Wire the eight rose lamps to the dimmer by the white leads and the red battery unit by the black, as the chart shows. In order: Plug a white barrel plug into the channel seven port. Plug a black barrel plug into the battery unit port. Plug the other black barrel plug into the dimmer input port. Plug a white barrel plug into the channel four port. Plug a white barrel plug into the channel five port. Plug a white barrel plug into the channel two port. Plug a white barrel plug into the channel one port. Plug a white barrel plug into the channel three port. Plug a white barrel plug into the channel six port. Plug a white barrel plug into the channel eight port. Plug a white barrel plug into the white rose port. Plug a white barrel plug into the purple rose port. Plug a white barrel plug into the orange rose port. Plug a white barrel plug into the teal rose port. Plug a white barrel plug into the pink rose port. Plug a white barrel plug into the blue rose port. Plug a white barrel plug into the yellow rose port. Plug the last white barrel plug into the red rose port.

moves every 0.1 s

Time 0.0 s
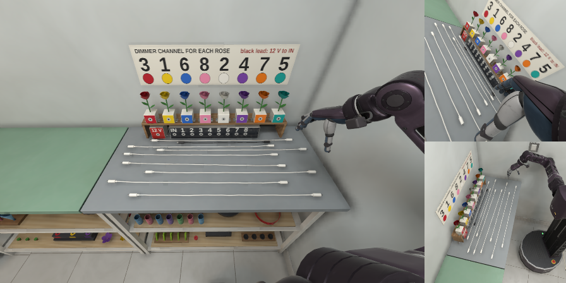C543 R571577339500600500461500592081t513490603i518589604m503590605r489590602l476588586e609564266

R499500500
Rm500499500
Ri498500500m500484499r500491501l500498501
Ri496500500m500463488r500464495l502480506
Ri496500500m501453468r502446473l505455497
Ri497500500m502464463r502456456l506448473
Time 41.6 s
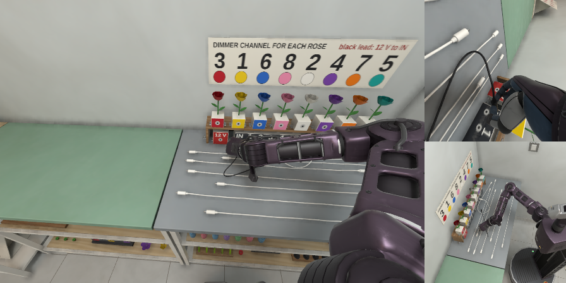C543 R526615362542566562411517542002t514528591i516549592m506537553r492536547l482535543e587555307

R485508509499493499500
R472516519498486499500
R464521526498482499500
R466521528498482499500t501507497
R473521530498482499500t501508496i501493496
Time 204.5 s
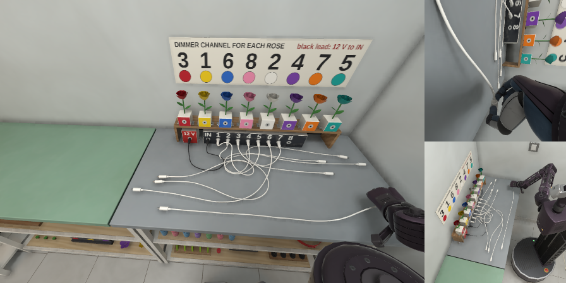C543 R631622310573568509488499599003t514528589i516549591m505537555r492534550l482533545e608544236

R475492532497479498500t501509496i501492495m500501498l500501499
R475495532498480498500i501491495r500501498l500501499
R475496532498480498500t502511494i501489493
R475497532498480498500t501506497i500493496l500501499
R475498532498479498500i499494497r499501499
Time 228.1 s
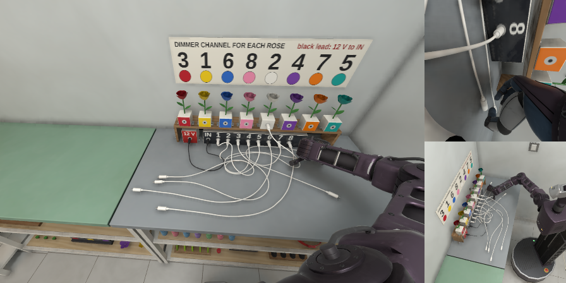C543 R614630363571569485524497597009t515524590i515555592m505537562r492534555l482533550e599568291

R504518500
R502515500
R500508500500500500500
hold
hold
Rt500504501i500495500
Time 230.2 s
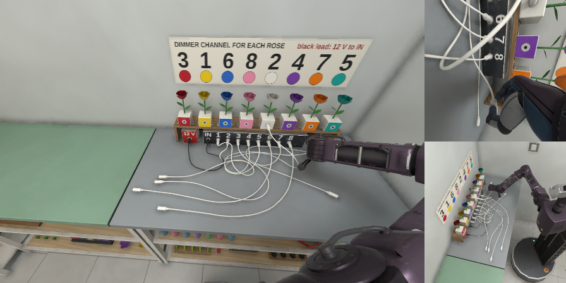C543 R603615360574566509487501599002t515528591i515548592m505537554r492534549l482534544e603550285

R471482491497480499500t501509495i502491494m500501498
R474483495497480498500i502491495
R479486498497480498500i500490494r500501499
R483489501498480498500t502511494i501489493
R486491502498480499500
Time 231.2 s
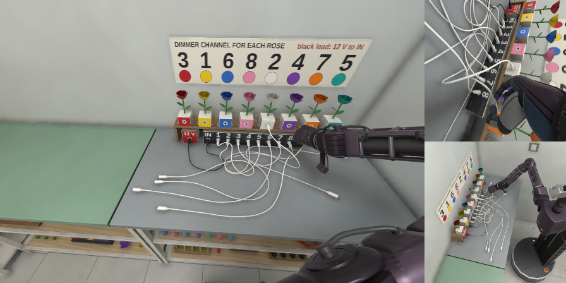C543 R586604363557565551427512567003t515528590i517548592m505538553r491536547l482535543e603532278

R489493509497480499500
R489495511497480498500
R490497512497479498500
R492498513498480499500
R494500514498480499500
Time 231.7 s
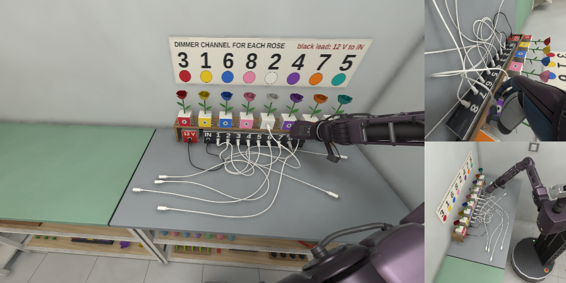C543 R581602369540566563410517540003t515528590i517548592m505538553r491536547l482535543e599527283

R495503514497480498500
R496504514497480498500
R497504515498481498500
R498503517498485499500
R499503518499490499500
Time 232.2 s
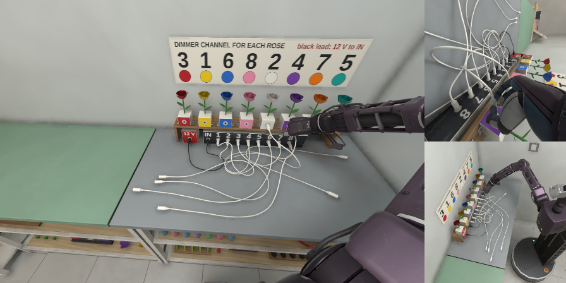C543 R579604377521568570402520509003t515528590i517548592m505538553r491536547l482535543e594529292

R499502512499495500500
R499501504500498500500
hold
hold
R499499499t503512494i501488492
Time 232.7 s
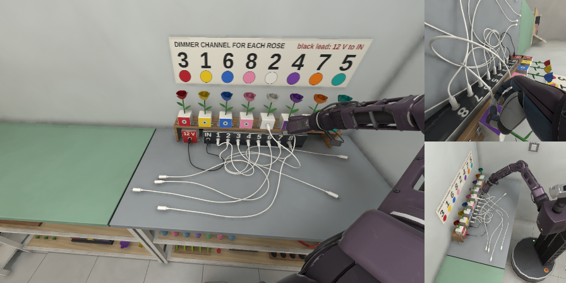C543 R579605380517568571402521504003t515528590i517548592m505538553r491536547l482535543e593531295

hold
R499499501500501500500
R500498502500503500500i503489493
R500498503500504500500
R500499504
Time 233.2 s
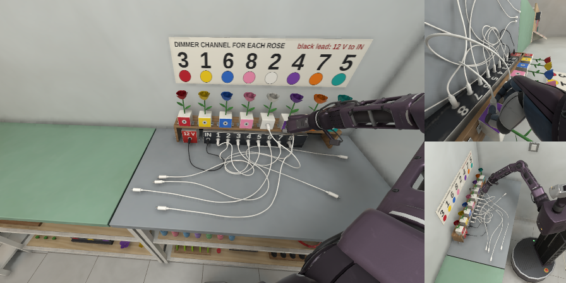C543 R579605381520569570402521507003t516528591i515548591m505538553r491536547l482535543e593531296

R500499504
R500499503
R499499502
hold
hold
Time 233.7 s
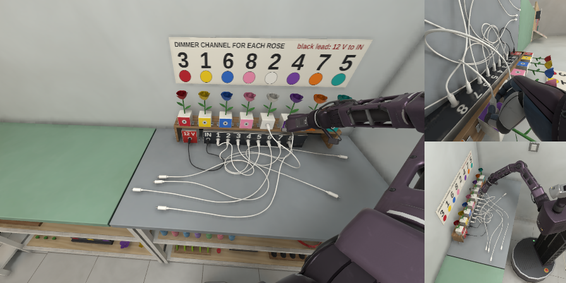C543 R579604383520569570402520508003t517527591i515548591m505538553r491536547l482535543e592531297

Rt500516491i503486491
R500501501t501522486i505481486
R500501503t501523485
R500500505t501524484i505479485
R500500508
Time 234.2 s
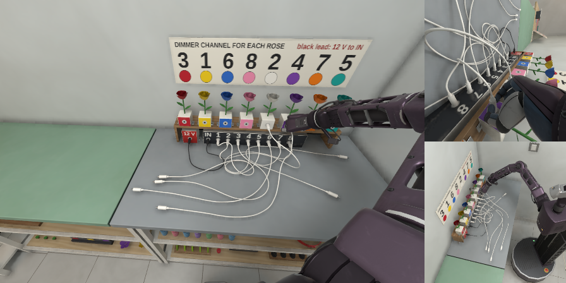C543 R579605383520569570402520507002t519528591i515548591m505538553r491536547l482535543e592532298

R501499510
R501499511
R501499512
Rt495521485i505478483
hold
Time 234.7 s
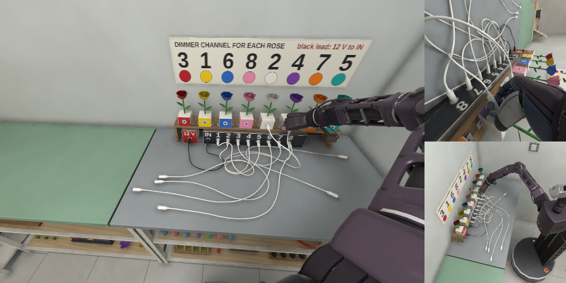C543 R580605386520569570402520508000t522531590i516547591m505538553r491536547l482535543e590533300

hold
hold
hold
hold
hold
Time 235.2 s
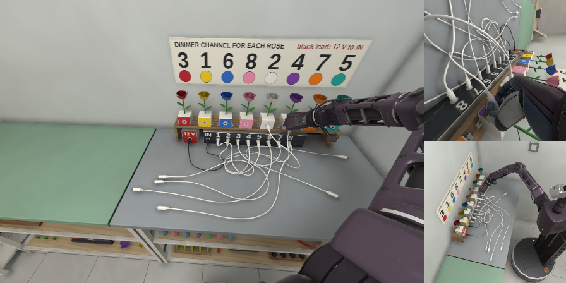C543 R580605386520569570402520508000t522531590i515547591m505538553r491536547l482535543e590533300

Rt493519486i505479483
R499498502
R499496501
R498495501
R498496502
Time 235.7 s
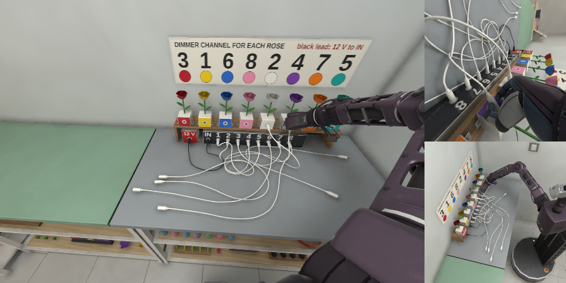C543 R580604386520568570402520508000t520530590i515547591m505538553r491536547l482535543e591533299

R498498504
R499498507
R499498509
hold
Rt495520487i505478482
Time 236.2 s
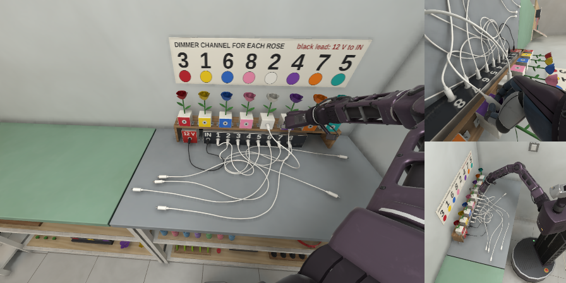C543 R580604387520568570402520508000t519530589i515547591m505538553r491536547l482535543e590533301

hold
hold
hold
hold
hold
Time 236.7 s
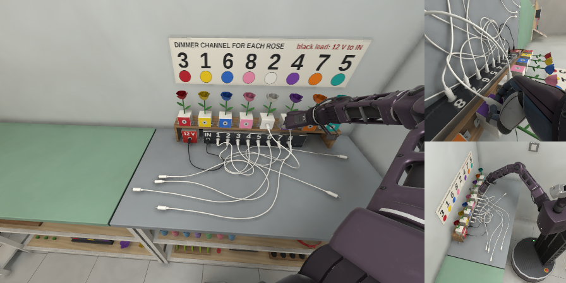C543 R580604387520568570402520508001t516529590i516547591m505538553r491536547l482535543e590533301

hold
hold
R498499502
R498499500
hold
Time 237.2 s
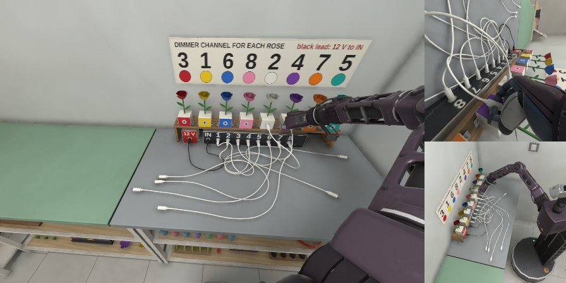C543 R580604387520568570402520508001t512529590i516547591m505538553r491536547l482535543e590533300

hold
hold
hold
Rt508519490i504481483
hold
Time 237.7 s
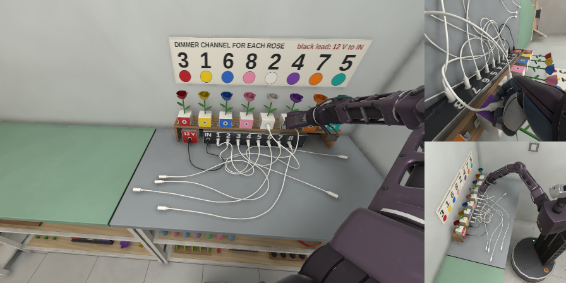C543 R580604387520568570402520508000t505531588i516545591m505538553r491536547l482535543e590533300

hold
hold
hold
Rt511519491
hold
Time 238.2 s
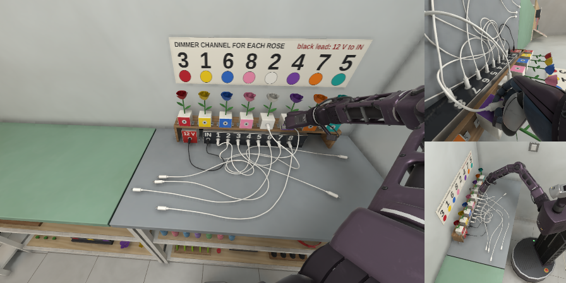C543 R580604387520568570402520508000t505531588i516545591m505538553r491536547l482535543e590533300

hold
R498499493501506500500
R497499485502512501500t512520490i504482484
R499501477502517502500t512519490i504483485
R502502474502519502500
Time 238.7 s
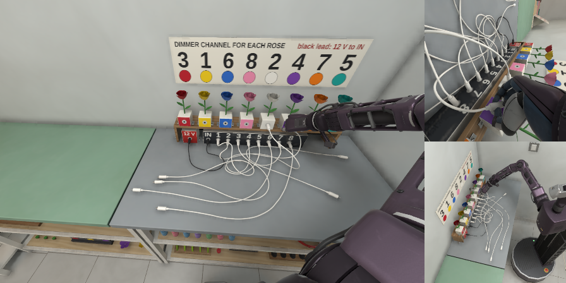C543 R580604380531567567405518525000t506530589i516545591m505538553r491536547l482535543e593530294

R506504475502520502500t512520489i504482484
R509506477502521501500
R511507479503521501500
R512508479503521502500t513521489
R512507480503520502500e509508487
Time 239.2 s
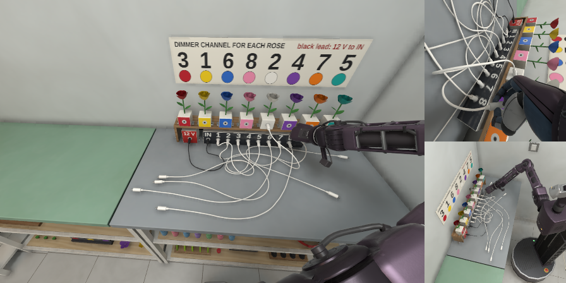C543 R586607369551566556419513558000t507530589i516545591m505538553r491536547l482535543e601533283

R513508480502520501500e506505491
R514508482502520501500t513521487
R516509484502521502500
R517509488503521501500
R518509492503521501500
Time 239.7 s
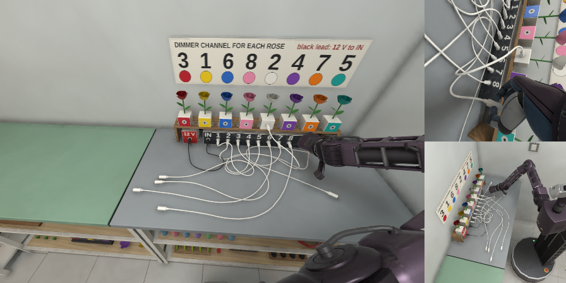C543 R594612361566565538444508583001t514528590i516546591m505538553r491536547l482535543e603536280

R518509496503520501500
R519509500502520502500
R518509504502521502500
R518509507503521501500t502522488i504483486
R517510508503521501500t502523487i504482485
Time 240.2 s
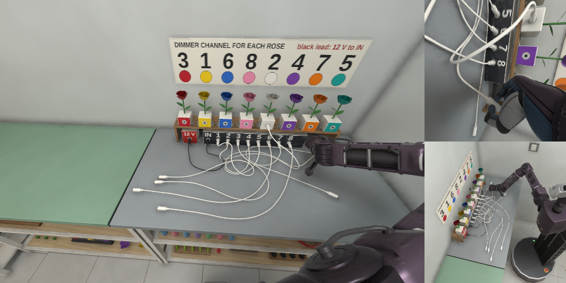C543 R605617361573566516477503597002t518528591i516546591m505538553r491536547l482535543e604545283

R517510508503520501500t502523485i505481484
R516512507503520501500
R515514506503520501500t501521488i504482486
R512516504503520502500t501523486i505481484
R510518503503520502500
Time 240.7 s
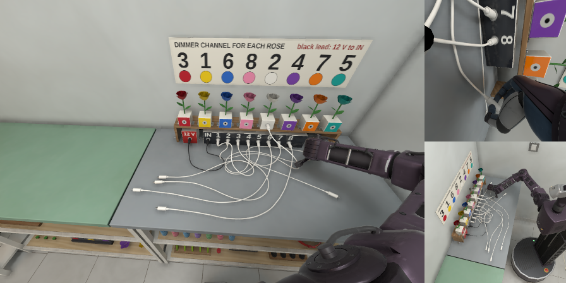C543 R612624363572569493512498599001t517528591i516546591m505538553r491536547l482535543e602560288

R508521501502516501500
R508522501501510500500t501521487i504482485
R507520501t501520488i504483486
R505516500t500515492i503486490m500500499r500501499l500501499
R502510499t500510495i502490493
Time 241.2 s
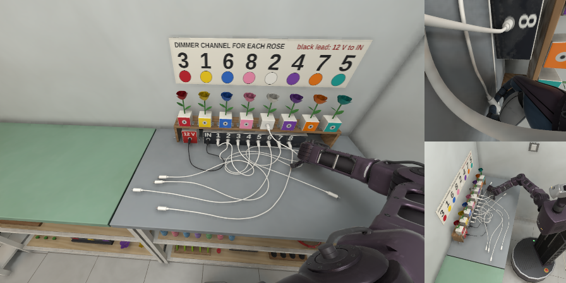C543 R616634364570569485524497597001t516529590i516547592m505538552r491536546l482535542e598570291

R500505500500500500500t501512494i503487491r500501500
Rt501515493i503485489
Rt502518491i504484487m500500501l500499501
Rt503520490i505482486
Rt503522488i505480484
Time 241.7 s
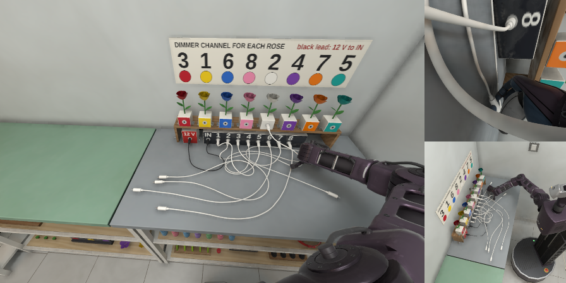C543 R616634364570570485525497597002t516528590i515547591m505538553r491537547l481535543e598571291

Rt503522487i505480483
hold
hold
hold
R498501500t502518491i504483487
R498502501t501507497i502492496
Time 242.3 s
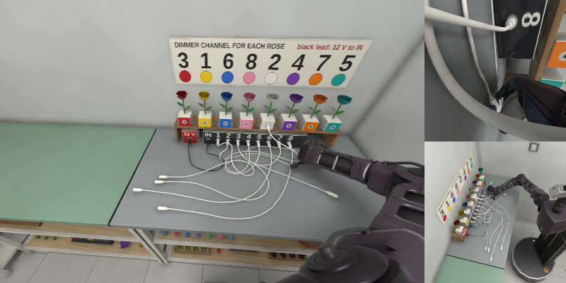C543 R616634364570570485525496597002t516529590i516547591m505538553r491537547l481535543e598571291

Rt500499500i500501500
Rt500497500i499503500
Rt500495501i498504500
R498497499t500494500i499508499m500499504r500500501l500500501
R494487498t500493500i499507499m500498506r500497503l501498504
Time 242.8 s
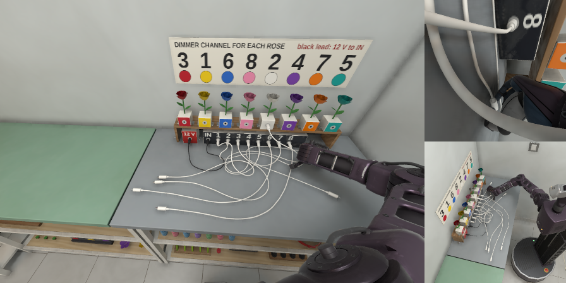C543 R616634364570570485524497597011t515523590i515554591m505537555r491537547l481535543e598572291

R492477498t499497500i499504500m500498506r500498506l501499503
R493480499t499501500m500500505r500499503l501498503
Rm500501504r500500502l501500504
Rt500502500r500500502
hold
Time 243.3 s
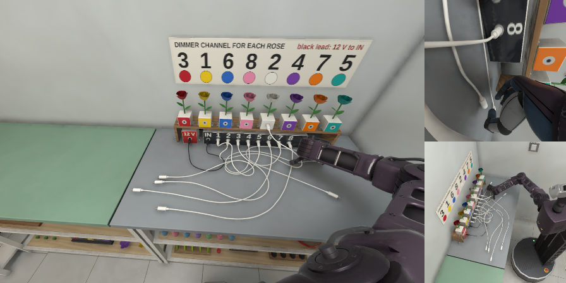C543 R614628364570570485524497597012t514522590i514556592m505537562r491535553l482533549e599568290

hold
R501504500500494499500r500500502l500500501
R502509500500489499500
R503512500500488500500
R502512501501491500500r500499501
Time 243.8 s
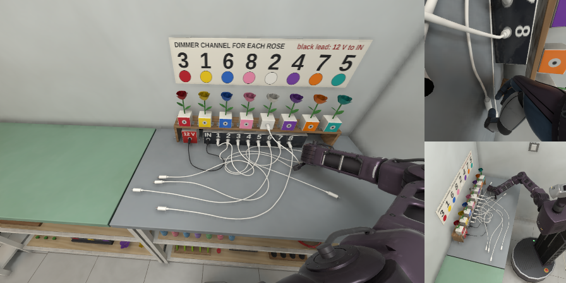C543 R615632364572569494512497599011t514523590i514556592m505537562r491535555l482533550e600566289

R501511500501495500500
R500510500500498500500
R499506500
hold
hold
R499500500t502504500i501495500
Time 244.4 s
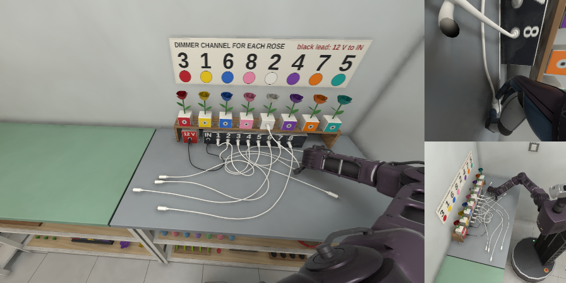C543 R615635365572569496509496600011t513523590i514556592m505537562r492534555l482533550e600568289

R499499500
Ri501495500
Rt501503500i501495500
Ri500496500
hold
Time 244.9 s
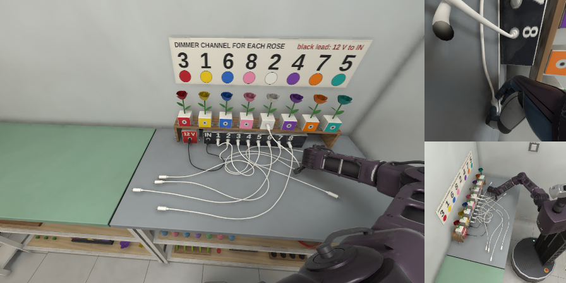C543 R615635365572569496509496600004t514527590i515550592m505537562r492534555l482533550e600568289

Rt500501499i500496498
R499498499t502511494i503488492m500500498r500500498l500500498
R498489498500499500500t502518490i504482487m500500497
R496477498500496499500t502513493i503487491r500500497l501500498
R491467496499490499500t501510495i502489494m500500497l501500498
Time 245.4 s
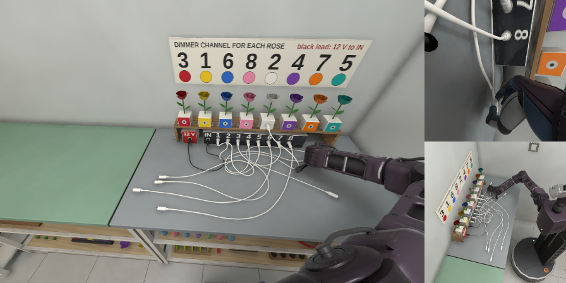C543 R614630364573569499505496600003t515528590i515549591m506537559r492534553l482533548e601564288

R485464494498484498500t501509496i502490495r500500498
R478467490497481498500m500500497r500500498l500500498
R472471487497480498500t501511495i501488493r500500498l500500498
R468475486497480498500t501512494i501487492m500500497r500500498
R467478488497480498500t501513493i502486491r500500498l500501498
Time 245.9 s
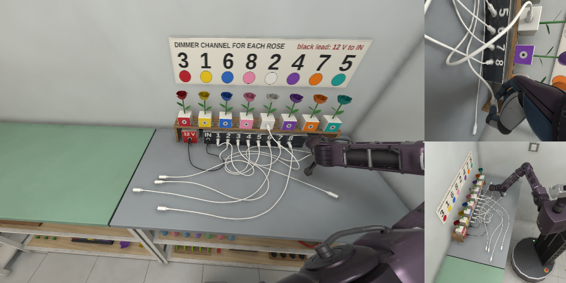C543 R602615360572566520472501596002t515528590i517548592m506537555r492533550l482533545e603544283

R471481493497480498500t502515492i503485490m500500498r500501498
R476485497497480498500i502484490m500501498l500501498
R481487501497480498500i502485491r500501499
R484489502497480498500t502512494i503487492r500501499
R485490504498480498500t501507497i502492495m500500499r500501499l500501499
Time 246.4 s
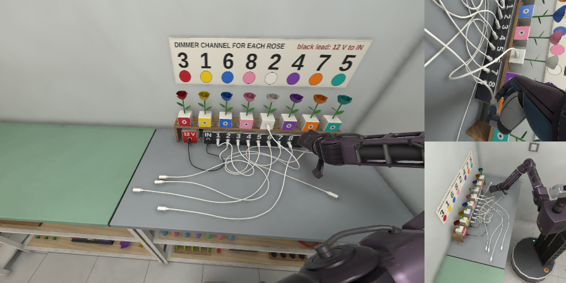C543 R591608360564565541441507581003t515528590i515548592m506538553r492535548l482534543e602533280

R486490505498480498500t500506497i501493496
R486491507497480498500t500505498i501494497r500501499
R487491508497480498500t500506497
R487492509497480498500t500507497i501493496
R488493511498480498500t500508496i502492495
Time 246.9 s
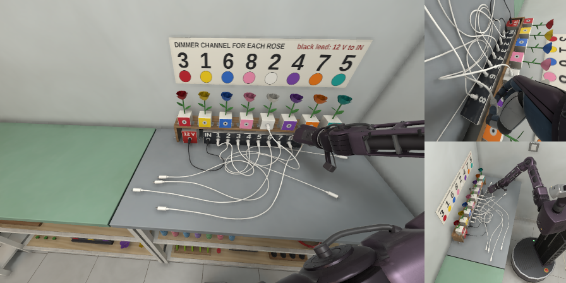C543 R584603364549565557418513555003t515527590i515548592m506538552r492536547l482535543e601528279

R489496512498480498500t500509496i502491495
R490498514497481498500t501510495i502490494
R492500515497481498500t501511495i502489493
R494502516497480498500
R495503516498480498500
